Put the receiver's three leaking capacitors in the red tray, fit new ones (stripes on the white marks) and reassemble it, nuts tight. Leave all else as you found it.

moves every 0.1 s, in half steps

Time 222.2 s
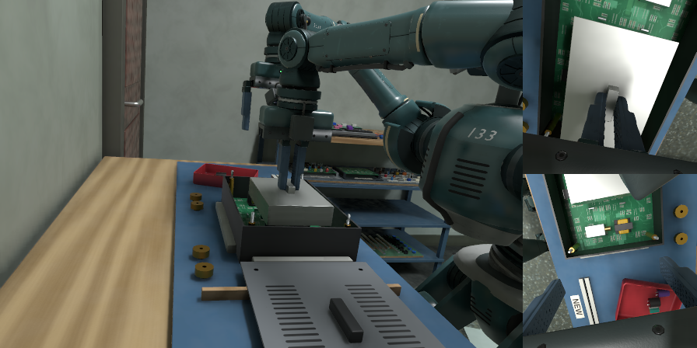C514 R507526449501600491403499477110e547474516 L512546408500600500598500521011e565485354

R498500501502506499500 L500530500
L501522502
L500514500
L500506500
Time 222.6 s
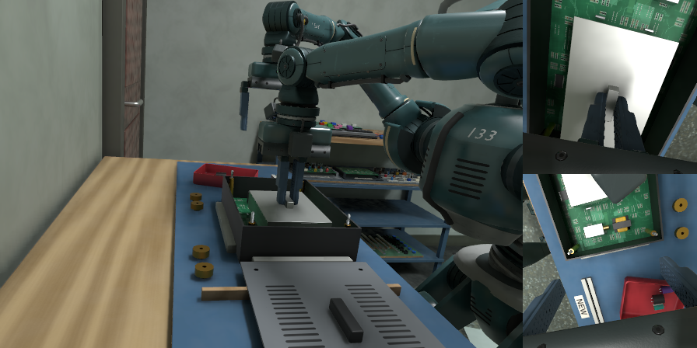C514 R507526449502600492402500479110e547474516 L513551408500600500598500521011e564487354

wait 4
L500498500
L499498498
hold
hold
L500498500
hold
L500500503
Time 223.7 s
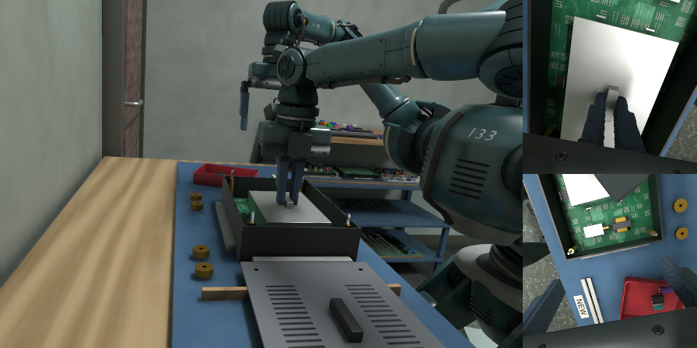C514 R507526449501600492402500479110e547474516 L512551408500600500598500521011e564487354

L497502507500502500500
L497504507
L500506503
L500506500
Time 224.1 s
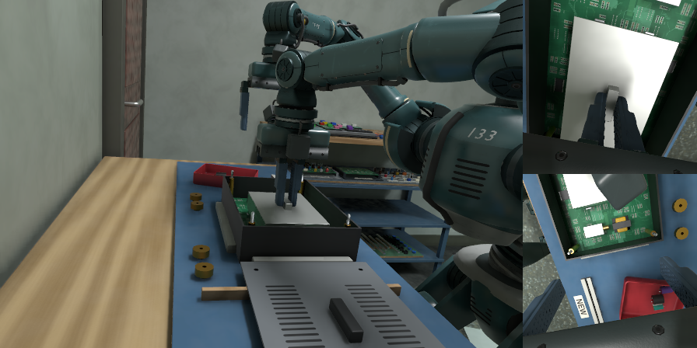C514 R507526449501600492402500479110e547474516 L512552409500600500598500520011e564487354

L500506500
L500504500
hold
L500502500
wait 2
L500508500
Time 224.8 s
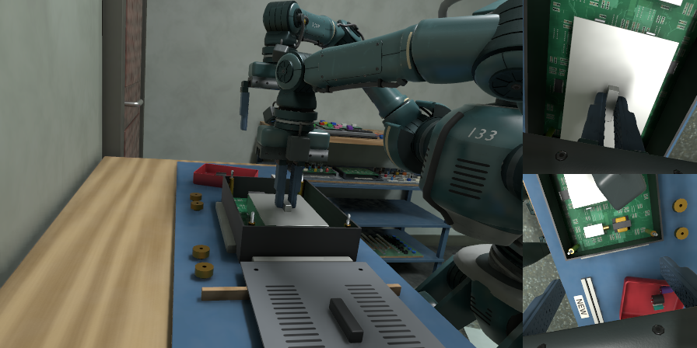C514 R507526449501600492402500479110e547474516 L512552409500600500598500520011e563488354

L500514500
L500520500
L500526500
L500532500
